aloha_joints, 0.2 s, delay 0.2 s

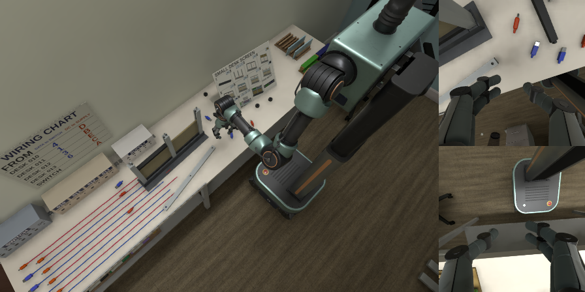R joints -49 9 120 9 -74 -85, 130 -255 84, -5 4 -100, 2 100 4, 45, tips 0 -31 145, 12 30 146, -12 30 146. L joints -10 27 105 24 -96 71, 352 371 147, -5 4 -100, -43 -90 -1, 37, tips 0 27 146, 12 -26 147, -12 -26 146. Torso joints 878. Base. Camera -80 812 1271, 32 -30 -90, -69 -73 0
[-0.179, 0.471, 1.830, 0.427, -1.680, 1.241, 0.29, 0.000, 0.027, 0.146, 0.012, -0.026, 0.147, -0.012, -0.026, 0.146, -0.848, 0.153, 2.102, 0.153, -1.297, -1.486, 0.35, 0.000, -0.031, 0.145, 0.012, 0.030, 0.146, -0.012, 0.030, 0.146, 0.878, 0.000, 0.000, 0.000]

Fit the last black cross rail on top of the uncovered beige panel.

[-0.108, 0.298, 1.742, 0.257, -1.669, 1.356, 0.29, 0.000, 0.027, 0.146, 0.012, -0.026, 0.147, -0.012, -0.027, 0.147, -0.847, 0.153, 2.101, 0.154, -1.298, -1.485, 0.36, 0.000, -0.032, 0.145, 0.012, 0.031, 0.146, -0.012, 0.031, 0.146, 0.878, 0.000, 0.000, 0.000]
